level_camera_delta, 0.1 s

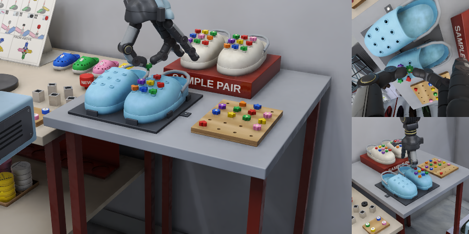R -62 422 1299, 0 100 0, 83 0 55, 11, tips 0 -20 158, 30 114 166, 0 14 160, -30 119 162. Camera 1386, 1 40 92, 100 -1 0

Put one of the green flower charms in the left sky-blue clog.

R499506502500500500489t500503498i500505495m500496498r500500500
